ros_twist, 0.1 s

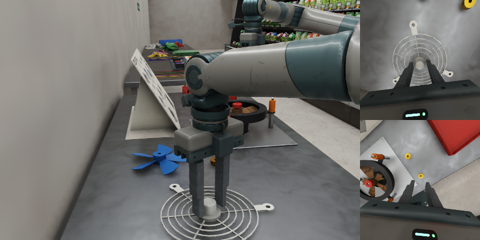R 544 -229 976, 0 0 -100, -34 -94 0, 38. L 569 468 845, 1 0 -100, -62 -78 0, 47. Camera 469 959 1189, 29 -90 -32, -96 -29 -3

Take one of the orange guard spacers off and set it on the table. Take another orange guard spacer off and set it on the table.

right_twist: {linear: {x: 0.143, y: 0.160, z: 0.012}, angular: {x: 0.00, y: 0.00, z: 0.00}}
right_gripper: {position: 0.038}
left_twist: {linear: {x: 0.005, y: -0.035, z: 0.126}, angular: {x: 0.00, y: 0.00, z: -0.09}}
left_gripper: {position: 0.047}
